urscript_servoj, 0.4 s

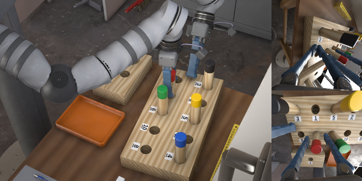R joints 60 16 -62 77 101 -125 95, 586 -75 100, 0 0 -100, 0 -100 0, 54. L joints 57 13 -54 47 117 -91 37, 640 18 65, -9 -66 -75, -11 -74 67, 0. Camera 749 -983 1073, -19 65 -73, 97 23 -5
servoj([1.0454, 0.2782, -1.0780, 1.3469, 1.7611, -2.1745, 1.6543]) # right
rq_move(143) # right
servoj([0.9959, 0.2267, -0.9338, 0.8181, 2.0341, -1.5818, 0.6413]) # left
rq_move(255) # left

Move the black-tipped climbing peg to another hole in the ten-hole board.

servoj([1.1355, 0.2973, -1.1014, 1.3850, 1.9022, -2.2524, 1.7469]) # right
servoj([0.9931, 0.2205, -0.9335, 0.8035, 2.0292, -1.5772, 0.6288]) # left
